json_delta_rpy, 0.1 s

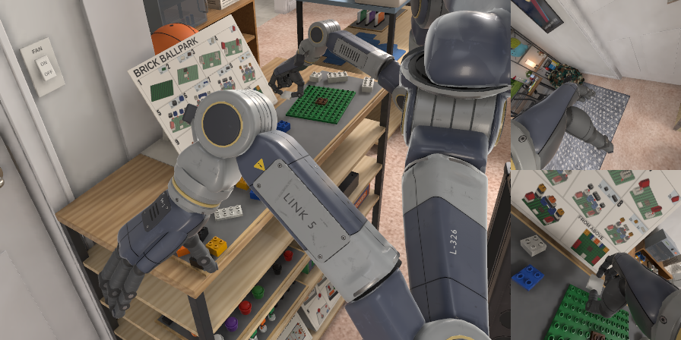R 466 -496 51, 0 0 -100, 97 -23 0, 16, tips 17 25 107, 18 67 108, 6 45 64, -10 42 58, -22 41 52. L 402 410 296, 0 0 -100, -82 -57 0, 96, tips 15 12 123, 21 -106 124, 4 -106 125, -13 -107 122, -28 -104 102. Base. Camera 144 747 755, 27 -75 -60, -96 -28 -9

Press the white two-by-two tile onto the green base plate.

{"right": {"position": {"x": -1.6, "y": -2.8, "z": -0.1}, "rotation": {"roll": 0.0, "pitch": 0.0, "yaw": -4.0}, "grip": 0.01}}
